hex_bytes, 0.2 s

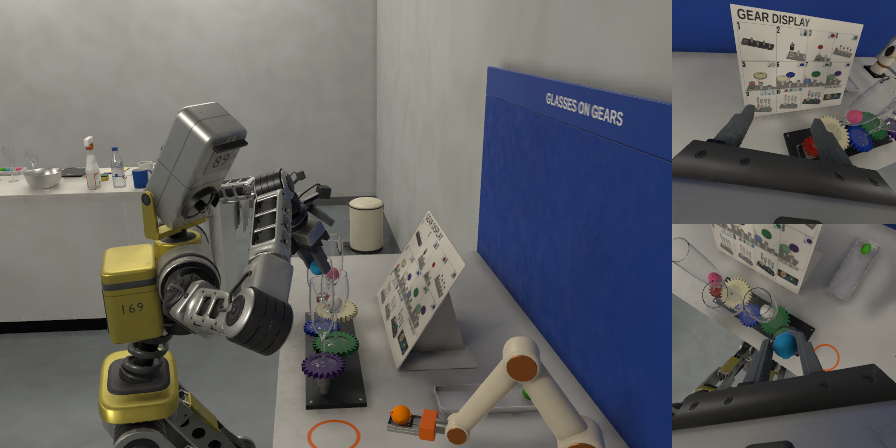R -47 458 1137, 34 87 36, 73 0 -69, 33. L -42 528 1597, 81 50 -30, -34 0 -94, 79. Base. Camera 769, -1 31 95, 100 2 0

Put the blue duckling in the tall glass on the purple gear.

7E77E9882800800800B9180080080080080080048A800800800
